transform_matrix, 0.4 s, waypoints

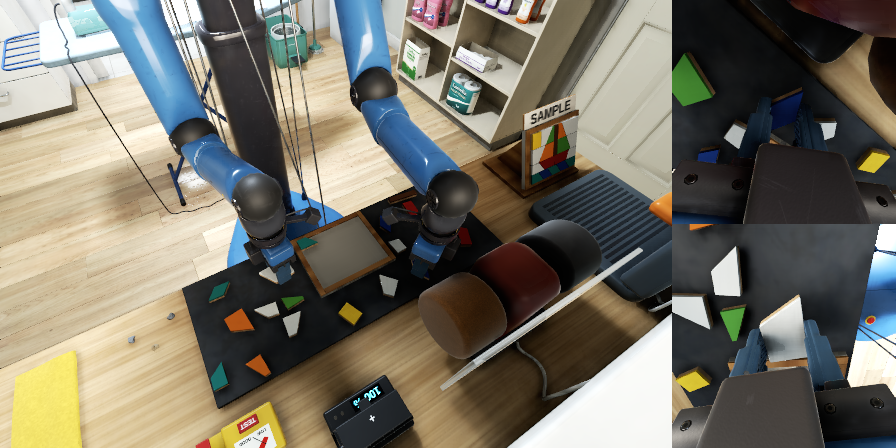R 481 -153 846, 1 0 -100, -99 -13 -1, 39. L 620 116 845, 0 0 -100, 50 -86 0, 25. Base. Camera 836 -210 1449, -53 29 -80, 48 88 0
right matrix: 0.126 -0.992 0.006 0.481 -0.992 -0.126 -0.001 -0.153 0.001 -0.006 -1.000 0.846; gripper: 0.039
left matrix: 0.865 0.502 -0.003 0.620 0.502 -0.865 -0.002 0.116 -0.004 0.000 -1.000 0.845; gripper: 0.025
base: 0.000 0.000 0.000

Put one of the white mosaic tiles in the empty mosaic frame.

right matrix: 0.811 -0.584 -0.002 0.494 -0.584 -0.811 0.002 -0.126 -0.003 0.000 -1.000 0.848; gripper: 0.033
left matrix: 0.865 0.502 -0.003 0.620 0.502 -0.865 0.007 0.116 0.001 -0.008 -1.000 0.845; gripper: 0.020
